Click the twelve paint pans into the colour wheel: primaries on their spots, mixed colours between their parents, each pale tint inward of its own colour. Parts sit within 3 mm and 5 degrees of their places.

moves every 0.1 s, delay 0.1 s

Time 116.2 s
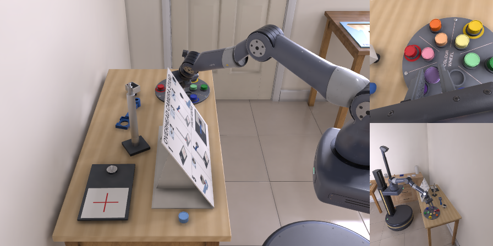C537 R491718600472578556589500545028e563630518

R499511502
R500512500
R501516499
R501520499
R500519501
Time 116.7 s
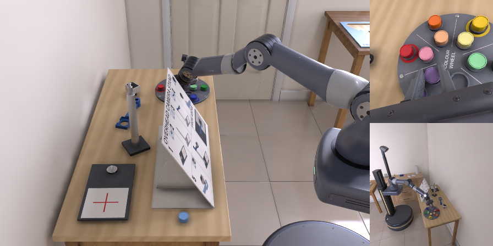C537 R490723601472577557589500545029e562637519

R501511500
R501503500
R502498500
hold
R501498500
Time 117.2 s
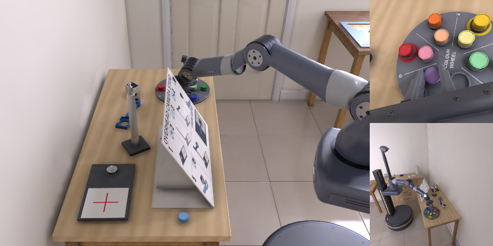C537 R490724602472578556589500545028e562637519

hold
hold
R501494500
R501491500
R501496499
R500504499
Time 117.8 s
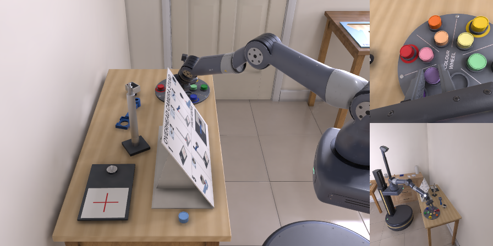C537 R490722602472578556589500545028e563635519

R500506499
R501503499
R501502500
hold
hold
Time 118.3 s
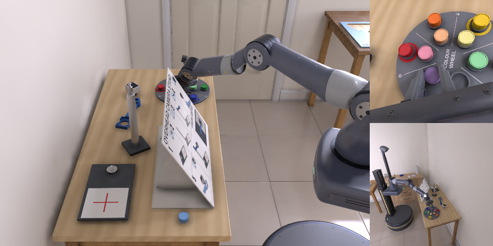C537 R490724602472578556589500545028e562637519

hold
hold
R501500500500500500512
hold
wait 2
R500494499
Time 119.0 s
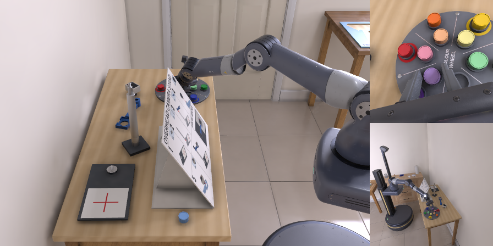C537 R490724602472578556589500545040e562637519

R501485499
R507484502501500497500
R517492508504500493500
R518503509504500492500
R510510505
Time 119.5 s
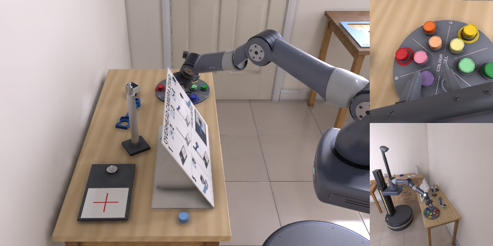C537 R495720604477577559589492545040e563633519

R503513501
R502516500
R502520500
R502523500
R502515499
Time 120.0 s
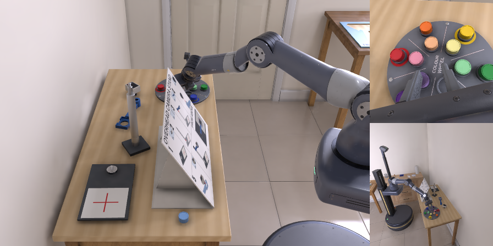C537 R496721605476576560589492545040e563635520

R502500500
R496493497498500499500
R485493491497500505500
R484500490497500507500
R492509494498500504500
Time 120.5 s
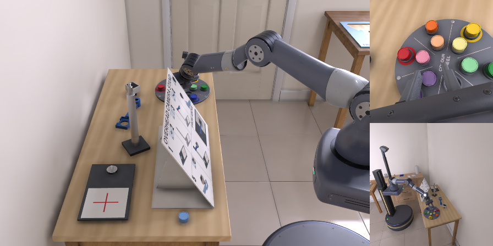C537 R492720602473578557589497545040e563633519

R499510498
hold
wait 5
R500499499
hold
hold
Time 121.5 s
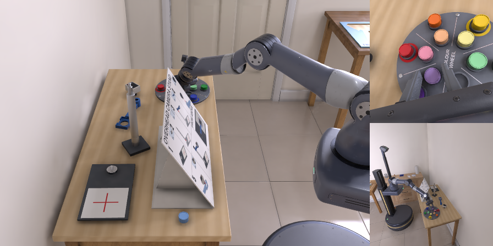C537 R490723602472578556589500545040e562636519

R501500499
hold
R501499499500500500460
hold
hold
hold
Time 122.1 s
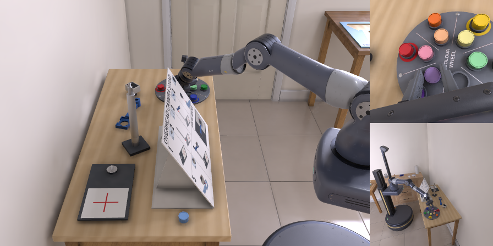C537 R490723601472578556589500545030e562636519

hold
R501498500
R501497500
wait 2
R501497500500500501512
hold
R501498499
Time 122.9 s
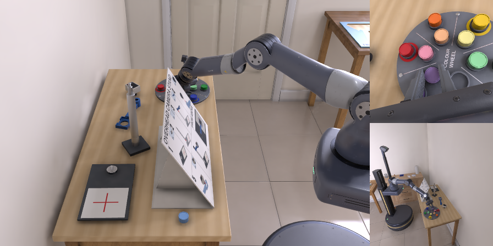C537 R490723602471578556589500545033e562636519

hold
R500495499
R500488499
R504478495500501499500
R510470488
